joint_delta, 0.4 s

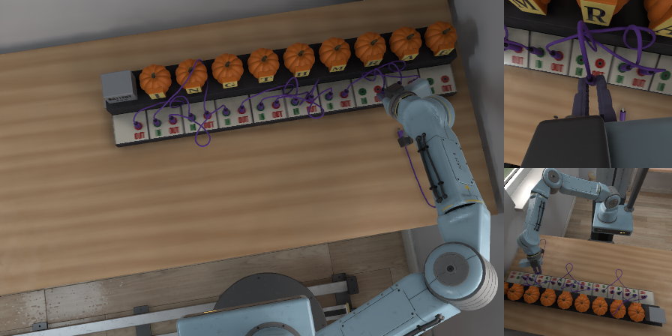R joints 69 62 56 81 155 -40 152, 624 -362 101, 54 14 -83, 35 -94 7, 11. Torso joints 531. Base. Camera 334 7 1200, 15 -3 -99, -17 -99 0

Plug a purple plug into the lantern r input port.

R531560549561466705461489 B500500500
